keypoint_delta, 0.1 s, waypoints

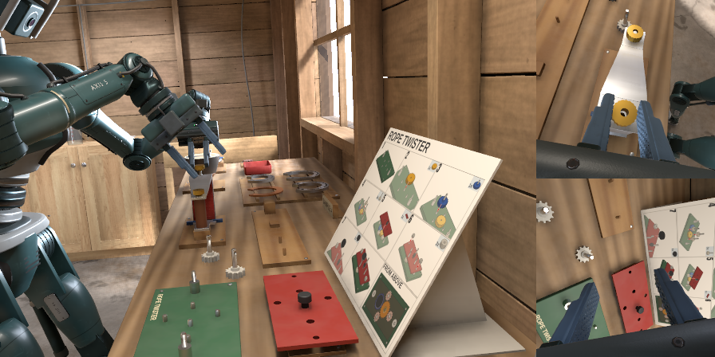R -128 147 932, 58 81 5, 80 -58 12, 60. L -195 206 1283, 6 72 -69, -100 0 -9, 25. Base. Camera 381, -1 20 98, 100 6 0

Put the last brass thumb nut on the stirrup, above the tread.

R500500500500500500500500501 L500507500525499503475500498 B500501500
